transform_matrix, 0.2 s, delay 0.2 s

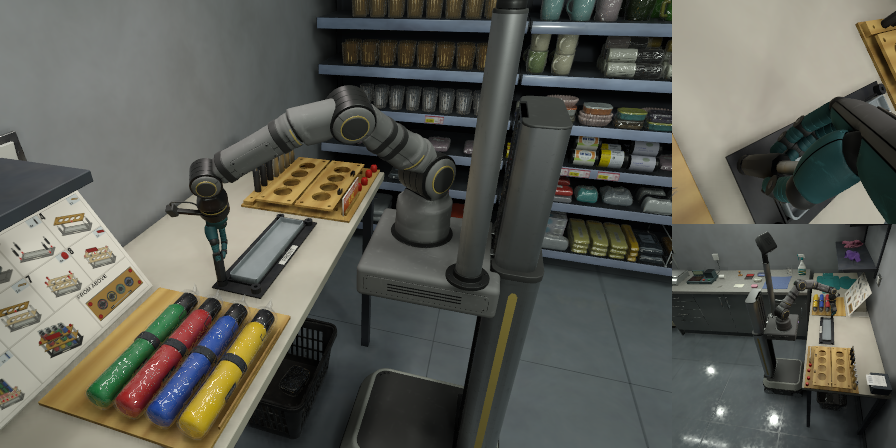R 494 235 938, -12 32 -94, 35 -87 -34, 18, tips 8 24 104, 17 54 105, 3 55 104. Base. Camera -43 964 1524, 28 -82 -51, -95 -31 -2
matrix: 0.931 0.347 -0.116 0.494 0.366 -0.874 0.320 0.235 0.010 -0.340 -0.940 0.938; gripper: 0.018; thumb: 0.008 0.024 0.104; index: 0.017 0.054 0.105; middle: 0.003 0.055 0.104
base: 0.000 0.000 0.000

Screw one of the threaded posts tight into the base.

matrix: 0.950 -0.294 0.106 0.492 -0.312 -0.894 0.322 0.237 0.000 -0.338 -0.941 0.938; gripper: 0.001; thumb: 0.020 0.047 0.095; index: 0.017 0.038 0.099; middle: 0.004 0.045 0.101
